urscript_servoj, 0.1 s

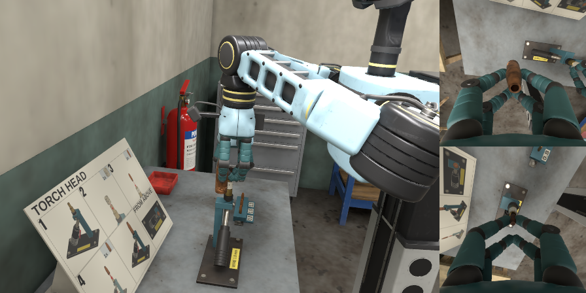R joints 104 10 -98 98 103 -82 -106, 389 46 238, 0 0 -100, -98 -22 0, 3, tips 18 -9 130, 19 10 130, -19 5 128, -19 -5 128. L joints 106 63 -85 118 -75 103 -33, 400 237 326, 1 0 -100, 0 -100 0, 16, tips 19 17 130, 19 -15 130, -19 -5 130, -19 5 130. Torso joints 741. Base. Camera 435 858 602, -1 -94 -34, -100 -1 7
servoj([1.8208, 0.1690, -1.7178, 1.7069, 1.7961, -1.4383, -1.8586]) # right
rq_move(247) # right
set_thumb([0.018, -0.009, 0.130]) # right
set_index([0.019, 0.010, 0.130]) # right
set_middle([-0.019, 0.005, 0.128]) # right
set_ring([-0.019, -0.005, 0.128]) # right
servoj([1.8430, 1.1002, -1.4863, 2.0644, -1.3106, 1.7945, -0.5755]) # left
rq_move(219) # left
set_thumb([0.019, 0.017, 0.130]) # left
set_index([0.019, -0.015, 0.130]) # left
set_middle([-0.019, -0.005, 0.130]) # left
set_ring([-0.019, 0.005, 0.130]) # left
set_torso([0.741])
set_base([0.000, 0.000, 0.0000])

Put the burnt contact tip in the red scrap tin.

servoj([1.7948, 0.2065, -1.6793, 1.7725, 1.7676, -1.4668, -2.4912]) # right
rq_move(255) # right
set_thumb([0.018, 0.010, 0.120]) # right
set_index([0.019, -0.018, 0.112]) # right
set_middle([-0.019, -0.017, 0.113]) # right
set_ring([-0.019, 0.017, 0.113]) # right
servoj([1.8430, 1.0996, -1.4862, 2.0646, -1.3109, 1.7942, -0.5746]) # left
rq_move(253) # left
set_thumb([0.019, -0.012, 0.114]) # left
set_index([0.022, 0.027, 0.098]) # left
set_middle([-0.019, 0.035, 0.094]) # left
set_ring([-0.019, -0.035, 0.094]) # left
set_base([0.000, 0.000, -0.0001])
